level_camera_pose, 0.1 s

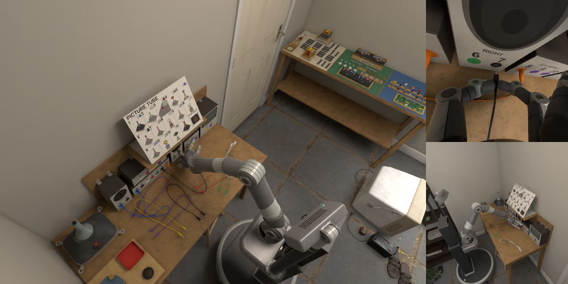R -93 1414 905, -31 70 64, 61 -37 70, 3, tips 0 -16 158, 30 126 155, 0 11 162, -30 124 158. Camera 1460, 6 81 59, 100 -7 0
R477853476469570564561463570003t500500500i500500500m500500500r500500500

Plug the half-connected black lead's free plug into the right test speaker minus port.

R476853477469571564560463571000t500523483i500499500m500463469r500501500
